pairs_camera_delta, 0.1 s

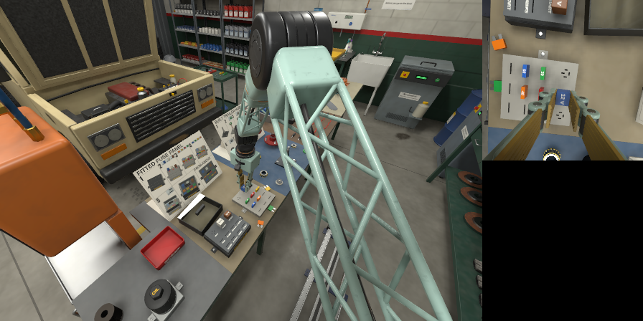R 18 138 1033, 0 74 68, -80 -41 44, 27. Camera 871, 0 -74 -67

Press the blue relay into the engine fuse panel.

position x=-24 y=+11 z=-45 rotation rx=-0.4 ry=+0.1 rz=-0.2 grip=-27
